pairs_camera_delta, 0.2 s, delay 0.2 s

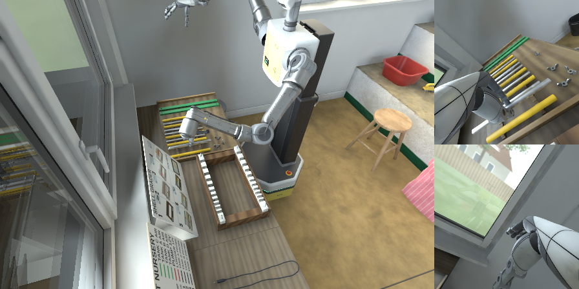R -234 -720 1511, -42 71 57, -90 -22 -39, 104, tips 9 -10 133, 25 112 135, 7 113 135, -11 113 131. L -144 -7 1391, -1 69 72, 27 70 -67, 0, tips 17 -40 134, 17 -63 135, 7 -48 68, -11 -46 60. Base. Camera 1101, 0 -69 -73

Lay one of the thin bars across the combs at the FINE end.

R: position x=+0 y=+0 z=-1 thumb thumb_x=+0 thumb_y=+0 thumb_z=+0 index index_x=+0 index_y=+0 index_z=+0 middle middle_x=+0 middle_y=+0 middle_z=+0 ring ring_x=+0 ring_y=+0 ring_z=+0 | L: position x=+54 y=+36 z=-72 rotation rx=-6.5 ry=+1.3 rz=-1.9 thumb thumb_x=+1 thumb_y=-12 thumb_z=-4 index index_x=+1 index_y=+11 index_z=-4 middle middle_x=+0 middle_y=+0 middle_z=+0 ring ring_x=+0 ring_y=+0 ring_z=+0 | base forward=+0 left=+0 turn_left=+0.0
